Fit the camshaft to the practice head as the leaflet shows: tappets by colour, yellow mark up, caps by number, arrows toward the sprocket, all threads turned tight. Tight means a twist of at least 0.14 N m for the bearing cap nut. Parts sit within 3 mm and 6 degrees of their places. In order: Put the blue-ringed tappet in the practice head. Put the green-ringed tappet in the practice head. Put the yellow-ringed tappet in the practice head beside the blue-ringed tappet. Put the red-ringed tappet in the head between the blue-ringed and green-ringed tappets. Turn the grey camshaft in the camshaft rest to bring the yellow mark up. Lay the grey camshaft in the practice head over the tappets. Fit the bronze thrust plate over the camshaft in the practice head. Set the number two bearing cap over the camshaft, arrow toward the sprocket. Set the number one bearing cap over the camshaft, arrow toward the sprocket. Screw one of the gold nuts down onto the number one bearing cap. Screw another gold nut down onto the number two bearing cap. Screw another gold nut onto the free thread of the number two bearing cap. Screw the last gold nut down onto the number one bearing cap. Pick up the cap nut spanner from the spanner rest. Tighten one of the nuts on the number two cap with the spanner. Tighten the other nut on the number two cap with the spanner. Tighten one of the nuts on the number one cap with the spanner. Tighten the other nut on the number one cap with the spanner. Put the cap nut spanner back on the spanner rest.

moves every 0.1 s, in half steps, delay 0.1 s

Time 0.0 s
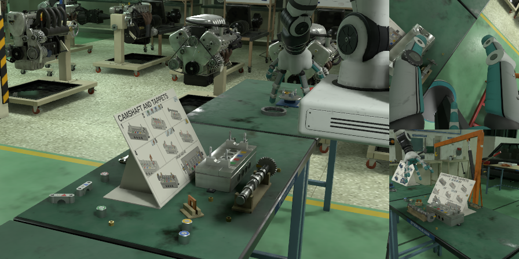C517 R579586657514582555582521447158t500410647i585472647m553573647r447573647l415472647e593451569

hold
Ri502499499l498499499
Ri510497495l490497495
Ri519494489l481494489
Ri518494489l482494489
Ri516495489l484495489
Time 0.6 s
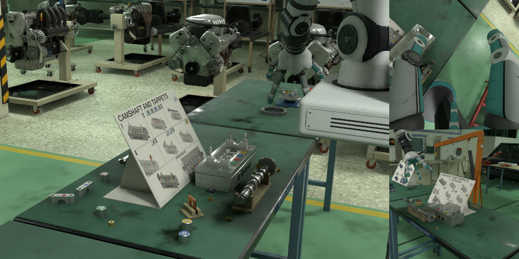C517 R579586657514582555582521447158t500410647i598468640m553573647r447573647l402468640e593451569

Ri512496491l488496491
hold
hold
R497498497
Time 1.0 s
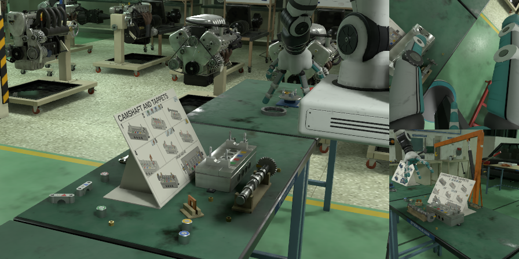C517 R579586657514582555582521447158t500410647i612463630m553573647r447573647l388463630e593451569

R474490484496504505500t500504500m498497500r502497500
R449482466493508512500t500507500m496494500r504494500
R426476451489510517500t500510500m494492500r506492500
R416474443487512519500t500510500m494492500r506492500
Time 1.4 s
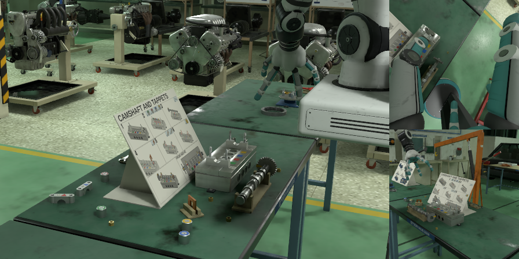C517 R571584652511585552579524444153t500416647i613463629m550568647r451568647l387463629e593450566

R410472437486514520500t500509500m494492500r506492500
R406472431486514520500t500507500m494492500r506492500
R404474426484514520500t500505500m494491500r506491500
R404476424484514520500t500505500m494491500r506491500
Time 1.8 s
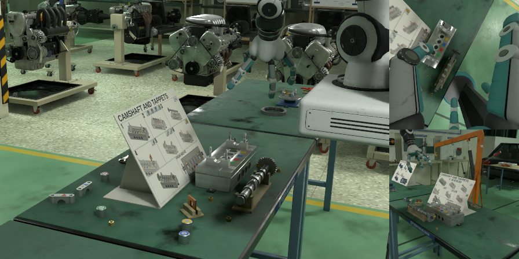C517 R552578638504590543569528434128t500427647i613463629m542558647r458558647l387463629e595449557

R410478420482514519500t500506500m494491500r506491500
R414480417482514519500t500507500m493491500r507491500
R418486412482514519500t500508500m493491500r507491500
R422490405483514517500t500508500m493491500r507491500
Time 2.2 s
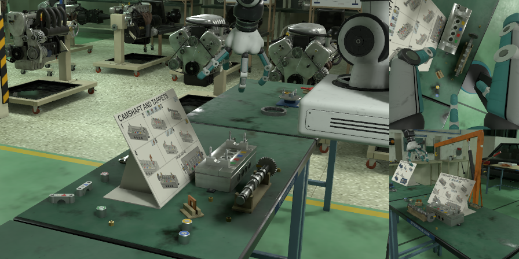C517 R532574620496595532558529424106t500435647i613463629m534547647r466547647l387463629e597449554

R428496401483514517500t500508500m493491500r507491500
R434504397481514516500t500508500m493491500r507491500
R439510394481514516500t500509500m493490500r507490500
R443516394481516516500t500510500m493490500r507490500
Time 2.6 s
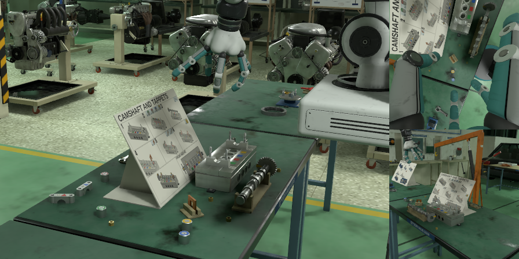C517 R517574598488597522546525415081t500445647i613463629m526537647r474537647l387463629e597449553

R450520392479516516500t500510500m493490500r507490500
R454524389479516516500t500511500m496495500r504495500
R458526390477516515500t500511499m496495499r504495499
R461528392478516513500t500511499m497496499r503496499
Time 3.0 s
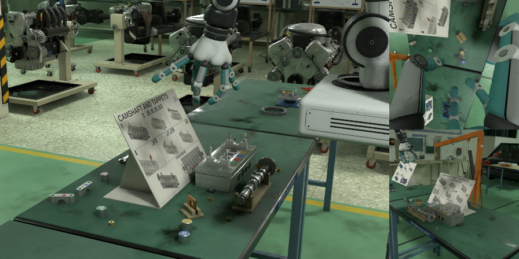C517 R505578574479597511533518407056t500458647i613463629m519527647r481527647l387463629e593449553

R467528405481514512500t500511500
R475524423483510511500t500504499m497496499r503496499
R488514453489506507500t500499500m500499500r500499500
Rt500501500
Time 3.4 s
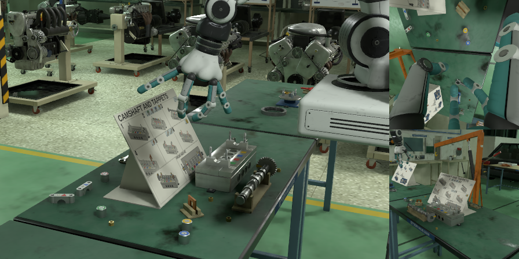C517 R498584554472596502524509403042t500468646i613463629m516523646r484523646l387463629e587450552

R503500499t500504499m499498499r501498499
Rt500513495i497501502m494492496r506492496l503501502
Rt500500501i500500499m501501501r499501501l500500499
Rt500499501i501500499m501501501r500501501l499500499
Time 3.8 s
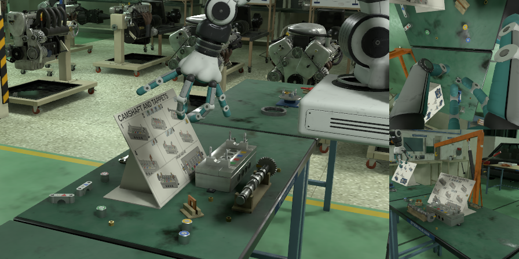C517 R498584553472596501523508403032t500475644i611464631m514519644r486519644l389464631e586450552

Rt500496503m503505502r497505502
R503498503
hold
hold
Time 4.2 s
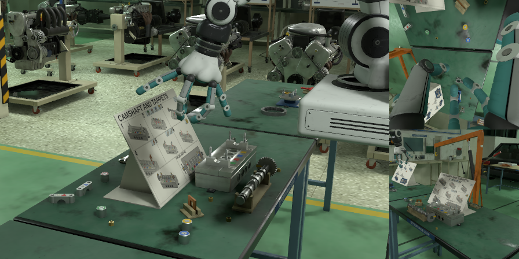C517 R498584553472596501523508403041t500471647i613463629m516523646r484523646l387463629e586450552

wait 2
R501506503e500508500
R503518503e500518500
R504528501e502530501
R502536501e500538500
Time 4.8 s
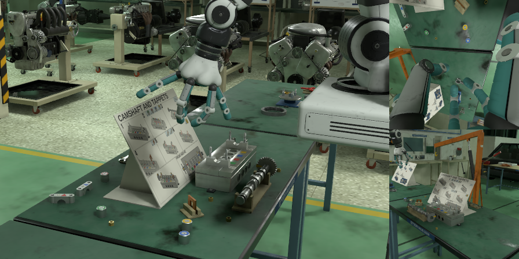C517 R498587554472596501523508403042t500471647i613463629m517523646r483523646l387463629e586452552

R502546501e496542500
R501550503e491544501
R501546503e496542500
R501540503e502542501
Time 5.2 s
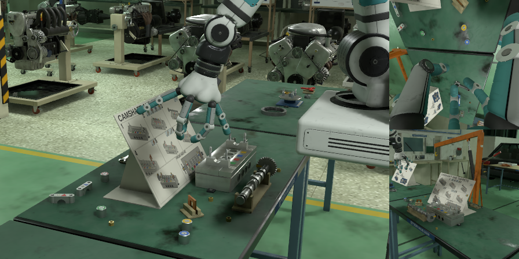C517 R498597554472596501523508403042t500471647i613463629m517523646r483523646l387463629e585460552

R504542501e500542500
R504540501e502542501
R502540501e502542501
R501540503e502542501
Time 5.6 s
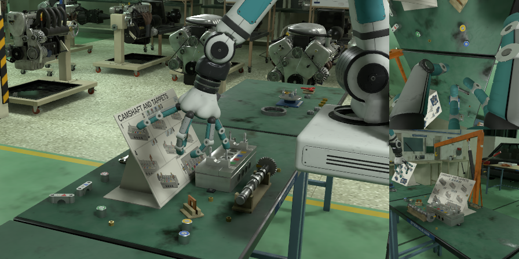C517 R498606554472596501523508403042t500471647i613463629m517523646r483523646l387463629e584469552

R501542503e500542500
R502542501e500542500
R502538501e502542501
R502538501e502542501
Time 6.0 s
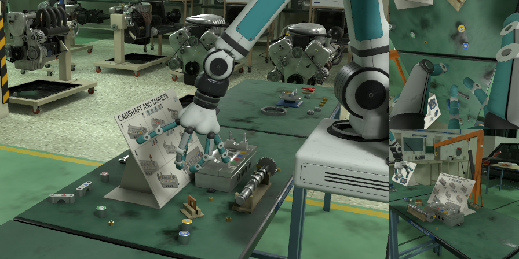C517 R498616554472596501523508403042t500471647i613463629m517523646r483523646l387463629e584479552

R502542501e500542500
R502542501e500542500
R503540503e502542501
R503540503e502542501
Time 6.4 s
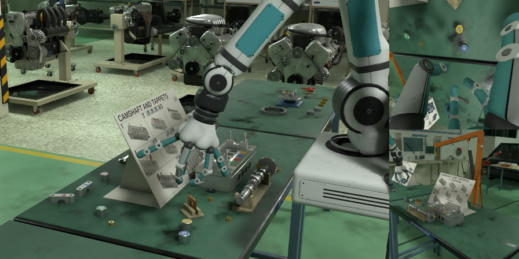C517 R498625553472596501523508403042t500471647i613463629m517523646r483523646l387463629e584488552

R502542501e500542500
R502540501e500542500
R502534501e506540500
R502524501e513536500
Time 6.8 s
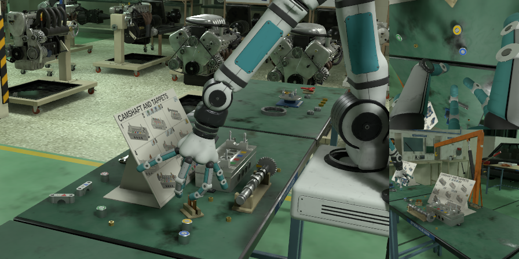C517 R498634554472596501523508403042t500471647i613463629m517523646r483523646l387463629e584497552

R501512503e509522499
hold
hold
hold
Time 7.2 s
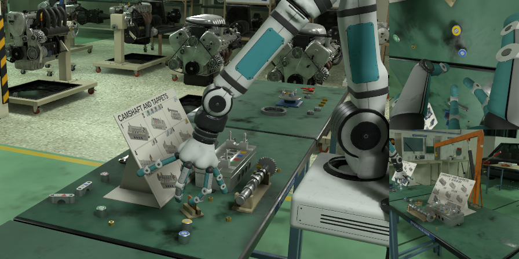C517 R498636554472596501523508403042t500471647i613463629m517523646r483523646l387463629e586502552

hold
hold
R502518505500500489500
R502538507498500478500
R498556510497500467500
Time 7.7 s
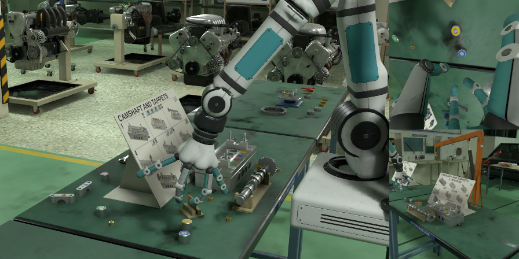C517 R499637554474597501523507403042t500471647i613463629m517523646r483523646l387463629e584502552

R497564514499500463500
R500558511500500472500
R502542505499500485500
R503522503
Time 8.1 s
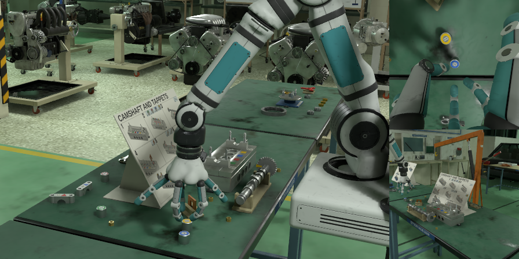C517 R498650556498600500524500403042t500471647i613463629m517523646r483523646l387463629e564508553

hold
hold
hold
R503514499
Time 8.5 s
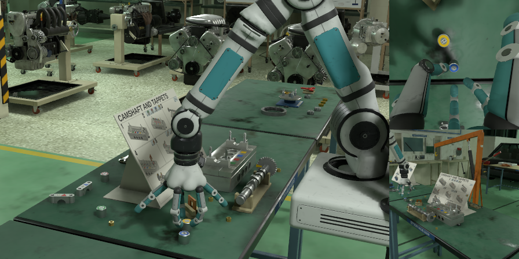C517 R499653556500600499524499403042t500471647i613463629m517523646r483523646l387463629e561510554

R503532499
R503540499
R503536499502500501500
R502532501
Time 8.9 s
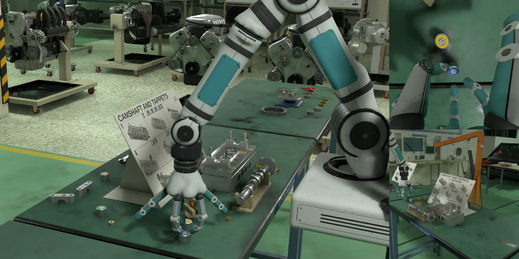C517 R499659556500600499524499403042t500471647i613463629m517523646r483523646l387463629e557512554

R502528501
R502516501
hold
hold
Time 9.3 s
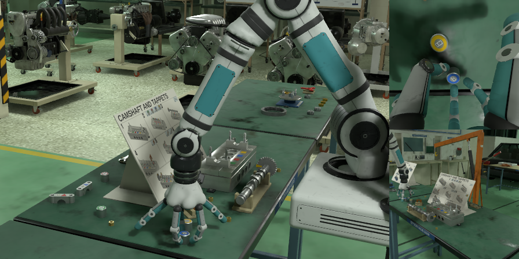C517 R499665556500600500524500403042t500471647i613463629m517523646r483523646l387463629e552515554

hold
hold
Rt500504500m498497500r502497500
Rt500507500m496495500r504495500
Rt500510500m495492500r505492500
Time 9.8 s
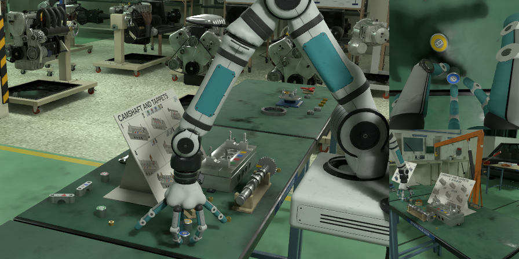C517 R499665556500600500524500403040t500472647i613463629m516523646r484523646l387463629e552515554

Rt500505500m497496500r503496500
Rt500505500m497496500r503496500
Rt500504498m498497499r502498499
Rt500510495i495501504m495493496r505493496l505501504
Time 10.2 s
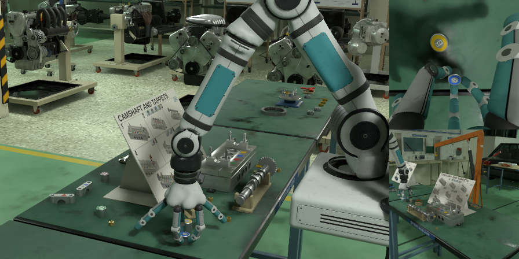C517 R499665556500600500524500403026t500480647i613463629m513518647r488517647l387463629e552515554

Rt500515491i494502505m492489492r507490493l506502505
R503486503i494502505r507490493l506502505
R503460503t500515492i494502505m492488493r508489494l506502505
R508438518500500504500t500515492i494502505r508489494l506502505
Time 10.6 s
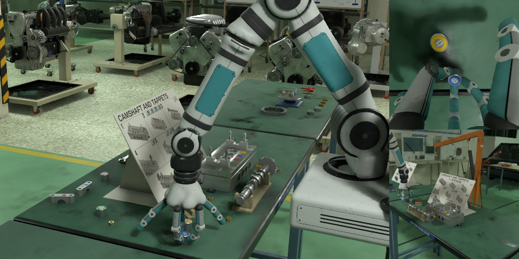C517 R499664556500600500524500403023t500482646i608465633m512517646r488516646l392465633e553515554

R517426545504500508500i494502504l506502504
R525430576506500513500i494502504r508489493l506502504
R531444599509500516500t500516491i494502504m491487492r509488492l506502504
R535454613511500517500t500518490i493502504m490485491r510487491l507502504
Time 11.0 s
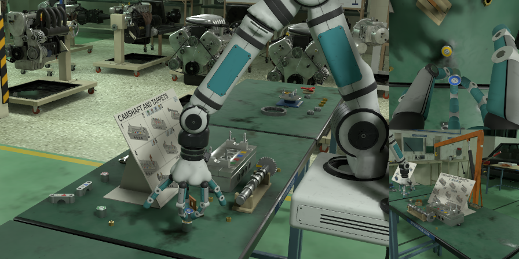C517 R501650565494600502524504403023t500482646i601467638m512517646r489516646l399467638e567507556

R536458616512500515500t500520488i493502504m489484489r511486490l507502504
R536460616512500513500i493502504m489483489r511485490l507502504
R535460618512500513500i494502503l506502503
R535462620511500510500
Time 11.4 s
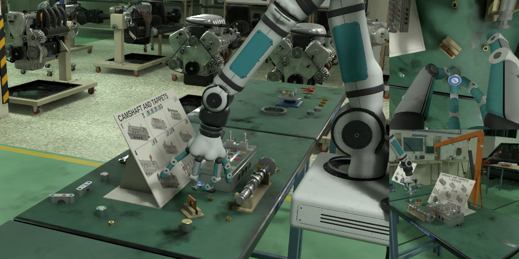C517 R508641589482598509523513404022t500482646i593470643m511517646r489516646l407470643e582503559

R535466620511502506500
R535470620510502502500
R536472622509502499500
R535476624506502496500
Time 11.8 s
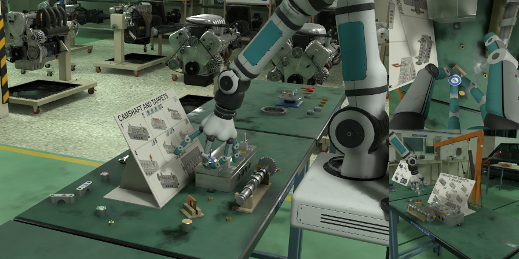C517 R515633614477596516522521405022t500482646i589471645m512516646r489515646l411471645e588502561

R535480624503500491500
R532484625500500489500
R532486625494500487500
R534488626490502486500
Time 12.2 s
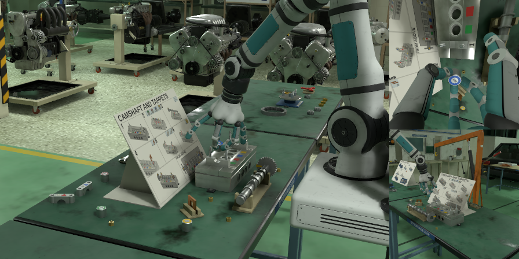C517 R522629640481597517522521405022t500482646i589471645m512516646r489515646l411471645e585504570

R534490626487502484500
R534500621485500484500
R532512614485500484500t500518490m490485491r510488492
R525532593488500487500t500515492m492487492r508490493
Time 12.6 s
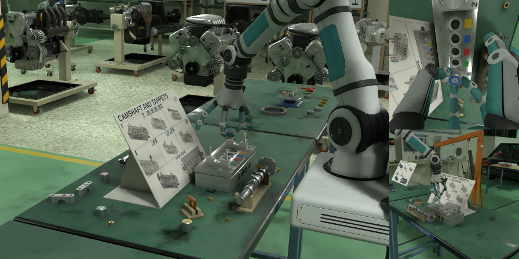C517 R529628667492599507524509403022t500482646i589471645m512516646r489515646l411471645e578511588

R516554561493500491500
R510566531496500494500t500517490m491486491r509488492
R505562510t500519489m489484490r510487491
R502542501t500520488m489484489r510486491
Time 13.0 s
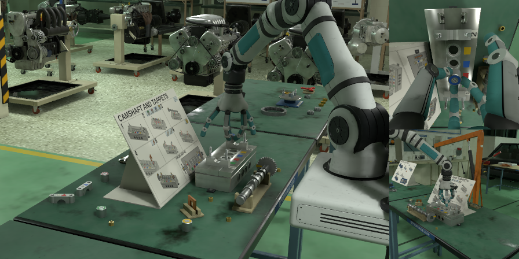C517 R533638682500600499524499403023t500482646i589471645m512516646r489516646l411471645e573523604

R501518498t500518490m490485491r509488492
Rt500514492m492488493r507491494
hold
hold
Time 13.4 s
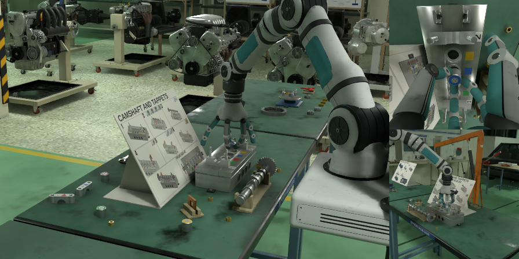C517 R534644682500600500524500403023t500482646i589471645m512516646r489516646l411471645e572525606

hold
hold
R501496496
hold
hold
R501498498
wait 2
R499500497
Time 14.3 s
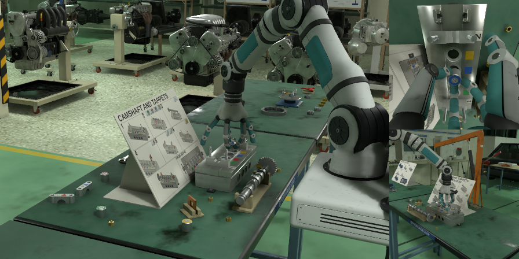C517 R533644682500600500524500403023t500482646i589471645m512516646r489516646l411471645e572525606

R496504499
R498512499
R500520500
R501522498
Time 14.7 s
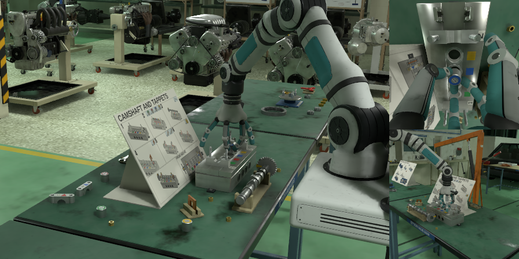C517 R533646682500600500524500403023t500482646i589471645m512516646r489516646l411471645e572526607

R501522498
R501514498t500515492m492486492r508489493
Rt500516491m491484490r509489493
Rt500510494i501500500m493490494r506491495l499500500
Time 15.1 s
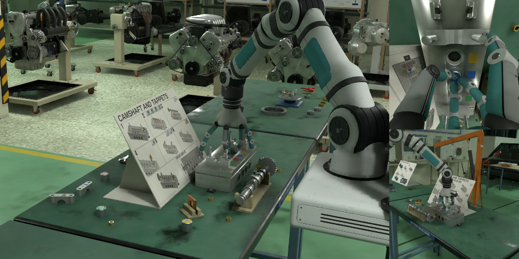C517 R533649682500600500524500403014t500487643i589471645m510514645r491513644l411471645e571528608

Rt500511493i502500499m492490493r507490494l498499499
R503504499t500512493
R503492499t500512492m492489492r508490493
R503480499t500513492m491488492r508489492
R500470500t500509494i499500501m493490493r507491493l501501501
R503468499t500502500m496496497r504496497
